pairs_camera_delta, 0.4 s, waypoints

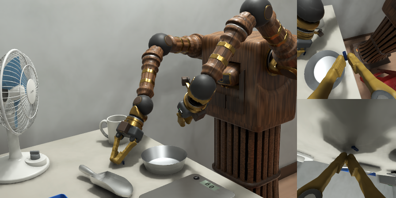R -108 200 1262, -43 85 -31, 76 15 -63, 0. L 117 69 1234, -16 49 86, 85 -37 37, 6. Camera 567, -4 -96 -28

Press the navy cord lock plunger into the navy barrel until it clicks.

R: position x=+2 y=+1 z=+3 rotation rx=+1.5 ry=+10.2 rz=+1.7 | L: position x=+0 y=+0 z=+1 grip=-6
